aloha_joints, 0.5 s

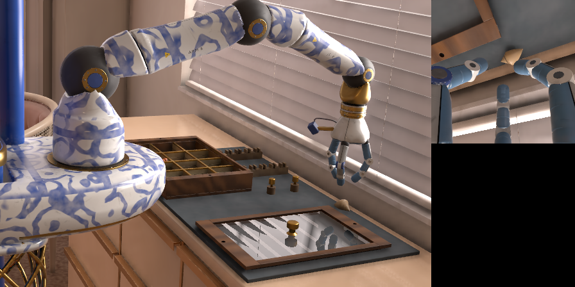R joints 7 65 12 53 -12 64 -35, 683 -17 97, 0 0 -100, 78 63 0, 37, tips 0 -31 147, 21 12 146, -21 12 146. Torso joints 539. Base. Camera -332 -1302 614, 44 85 -27, 90 -44 7
[0.120, 1.134, 0.209, 0.919, -0.207, 1.110, -0.613, 0.26, 0.000, -0.031, 0.147, 0.021, 0.012, 0.146, -0.021, 0.012, 0.146, 0.539, 0.000, 0.000, 0.000]

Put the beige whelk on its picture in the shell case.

[0.068, 1.178, 0.141, 0.827, -0.144, 1.140, -0.282, 0.27, 0.000, -0.026, 0.146, 0.024, 0.013, 0.146, -0.023, 0.014, 0.146, 0.539, 0.000, 0.000, 0.000]
